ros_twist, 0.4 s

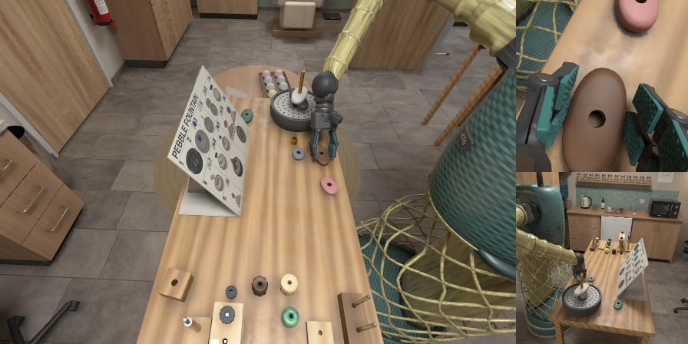R 468 -146 833, -24 49 -84, 90 44 0, 55. Base. Camera 504 504 1458, 20 -60 -78, -95 -33 1

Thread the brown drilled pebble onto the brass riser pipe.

twist: {linear: {x: 0.002, y: -0.006, z: 0.087}, angular: {x: 0.00, y: 0.00, z: 0.00}}
gripper: {position: 0.045}
cmd_vel: {linear: {x: 0.000, y: 0.000}, angular: {z: 0.000}}
